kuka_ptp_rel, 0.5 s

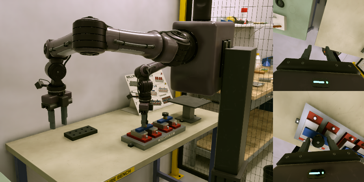R joints 66 42 -94 105 -74 -22 129, 391 -154 954, 0 0 -100, 37 -93 0, 58. L joints 114 67 -124 98 -77 7 119, 462 392 1108, 0 0 -100, 0 -100 0, 48. Torso joints 908. Base. Camera -318 1093 1500, 51 -83 -25, -85 -53 1

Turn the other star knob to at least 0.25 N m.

R: PTP_REL {A1 15.79, A2 1.23, A3 -7.07, A4 8.71, A5 -2.38, A6 10.07, A7 9.04}
L: PTP_REL {A1 -0.10, A2 -0.01, A3 -0.04, A4 -0.01, A5 0.13, A6 -0.05, A7 0.01}
SET_torso({t1 0.9})
